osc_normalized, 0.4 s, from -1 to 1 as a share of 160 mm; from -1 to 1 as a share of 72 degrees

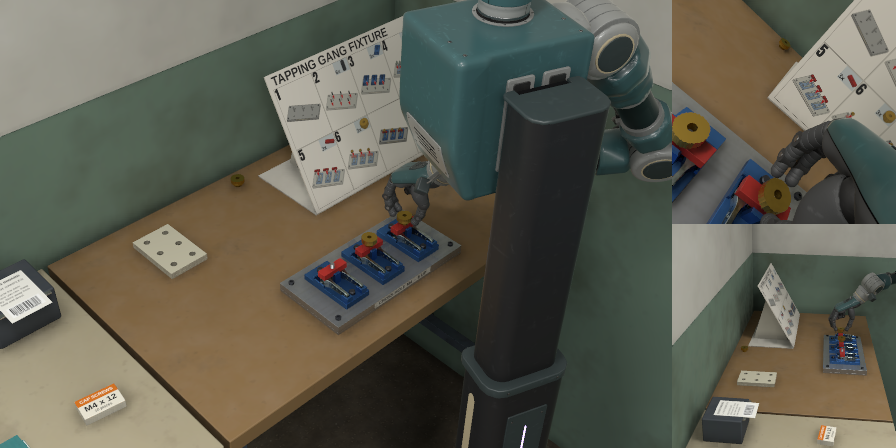R 338 -30 83, 7 2 -100, 90 43 7, 32, tips 15 24 124, 24 70 125, 6 71 125, -10 42 57, -22 42 51. Base. Camera -883 628 1159, 72 -30 -62, -39 -92 0

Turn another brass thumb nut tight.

[0.010, 0.000, 0.000, -0.009, -0.004, 0.536, 0.29, 0.000, -0.008, 0.000, 0.000, 0.007, 0.000, 0.000, 0.006, 0.000, 0.000, -0.006, 0.036, -0.003, -0.002, 0.032, 0.000, 0.000, 0.000]
